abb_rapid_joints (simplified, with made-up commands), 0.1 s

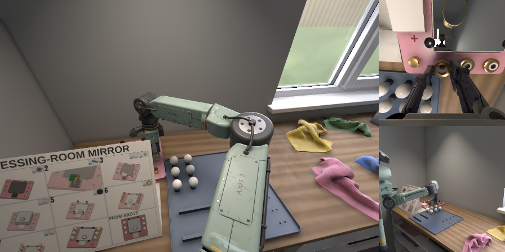R joints 31 105 -92 94 -75 87 -43, 740 151 61, 0 0 -100, 97 25 0, 38. Torso joints 601. Base. Camera 244 0 549, 83 0 -57, 0 -100 0
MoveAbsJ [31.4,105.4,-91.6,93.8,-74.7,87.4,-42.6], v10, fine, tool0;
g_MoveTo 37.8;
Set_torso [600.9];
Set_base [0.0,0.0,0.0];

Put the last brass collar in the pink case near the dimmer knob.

MoveAbsJ [31.5,104.4,-92.6,94.4,-75.7,86.5,-42.4], v80, fine, tool0;
g_MoveTo 28.1;
Set_base [0.1,-0.1,0.0];
